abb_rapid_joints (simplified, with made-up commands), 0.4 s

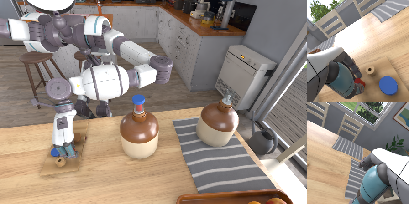R joints 152 49 -76 114 85 -97 64, 670 -152 414, 0 0 -100, 100 0 0, 119, tips 21 -14 152, 30 130 154, 6 130 155. L joints 116 55 -81 117 48 -89 83, 759 235 52, 0 0 -100, -93 -38 0, 15, tips 22 -40 153, 30 -76 155, 6 -75 154. Torso joints 267. Base. Camera 1079 571 604, -77 -2 -64, -5 100 4
T_ROB_R: MoveAbsJ [151.9,49.0,-76.3,113.9,84.8,-97.5,63.7], v10, fine, tool0;
T_ROB_R: g_MoveTo 119.0;
T_ROB_R: Set_thumb [21.3,-13.6,151.9];
T_ROB_R: Set_index [30.0,129.6,153.6];
T_ROB_R: Set_middle [5.7,130.2,154.5];
T_ROB_L: MoveAbsJ [115.8,54.8,-80.5,116.8,48.1,-88.8,83.1], v10, fine, tool0;
T_ROB_L: g_MoveTo 15.2;
T_ROB_L: Set_thumb [21.5,-39.7,153.4];
T_ROB_L: Set_index [29.6,-76.1,154.7];
T_ROB_L: Set_middle [5.8,-74.5,154.2];
Set_torso [267.4];
Set_base [0.0,0.0,0.0];

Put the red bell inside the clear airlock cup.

T_ROB_L: MoveAbsJ [119.7,55.6,-79.3,116.3,52.2,-90.3,80.5], v150, fine, tool0;
T_ROB_L: g_MoveTo 13.2;
T_ROB_L: Set_thumb [21.7,-38.4,153.2];
T_ROB_L: Set_index [29.5,-77.5,154.4];
T_ROB_L: Set_middle [5.8,-66.0,154.8];
Set_base [0.1,0.1,0.0];
